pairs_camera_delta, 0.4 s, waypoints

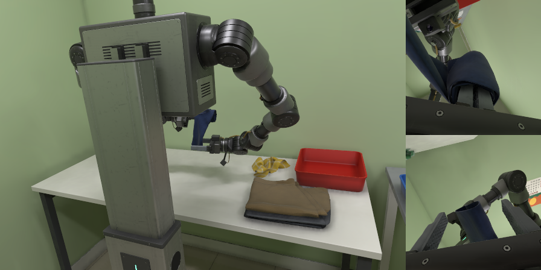R -33 43 1325, -98 -3 17, -17 31 -94, 90. L 4 -91 1313, 98 3 -17, 12 -81 57, 4. Base. Camera 636, -8 -95 -30

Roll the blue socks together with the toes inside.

R: position x=+0 y=+0 z=+0 grip=-40 | L: position x=+0 y=+0 z=+0 rotation rx=-0.1 ry=+0.0 rz=+0.0 grip=-4 | base forward=+0 left=+0 turn_left=+0.0
